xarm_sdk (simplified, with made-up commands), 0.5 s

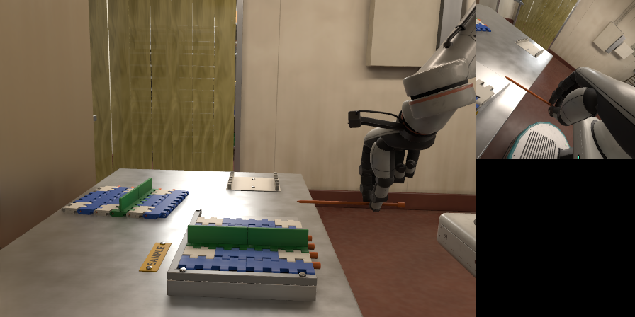R 376 47 77, 2 -22 -98, 1 -98 22, 3, tips 22 56 175, 31 80 176, 8 80 176, -14 57 94, -30 56 84. Base. Camera 612 892 315, 4 -98 -19, -100 -4 2
arm.set_servo_cartesian([375.7, 47.3, 76.6, 167.5, -0.8, 0.9])
arm.set_gripper_position(16)
arm.move_thumb(21.8, 56.2, 174.7)
arm.move_index(30.7, 79.9, 175.8)
arm.move_middle(7.9, 80.1, 176.0)
arm.move_ring(-13.9, 57.2, 94.0)
arm.move_little(-29.9, 55.7, 84.4)
base.move(0.0, 0.0, 0.0)

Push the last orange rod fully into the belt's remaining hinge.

arm.set_servo_cartesian([355.5, 111.3, 42.4, 169.3, 0.0, 0.8])
arm.set_gripper_position(2)
arm.move_thumb(22.0, 58.9, 173.8)
arm.move_index(30.5, 78.2, 175.2)
arm.move_middle(7.9, 79.1, 175.6)
arm.move_ring(-13.9, 57.2, 94.2)
arm.move_little(-29.5, 55.7, 84.4)
base.move(0.0, -0.1, 0.0)
